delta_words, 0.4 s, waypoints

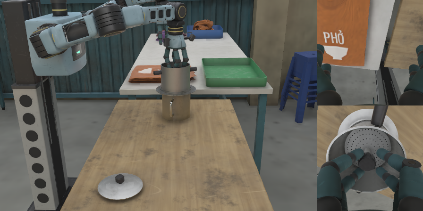R 61 340 1326, 0 100 0, 50 0 -86, 20, tips 18 -18 131, 19 18 131, -19 18 131, -19 -18 131. L 18 288 1657, 2 100 2, 5 2 -100, 112, tips 19 79 123, 19 -79 124, -19 -78 124, -19 78 124. Base. Camera 557, -1 36 93, 100 3 0

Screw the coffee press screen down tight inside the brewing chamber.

R right 0 ccw 58 open 1t500500500i500500499m500500500r500500500 L right 0t500500500i500499500m500500500r500500500
